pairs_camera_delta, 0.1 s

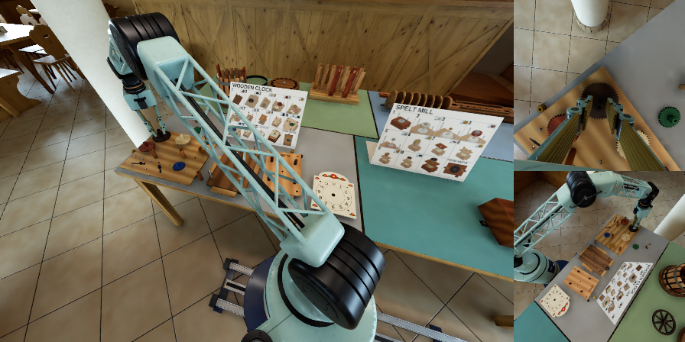R -572 -235 999, 0 63 77, 88 -37 30, 34. Base. Head -30 50. Camera 671, 0 -64 -77

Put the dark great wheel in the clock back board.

position x=+0 y=+0 z=+0 grip=-25 | base forward=+0 left=+0 turn_left=+0.0
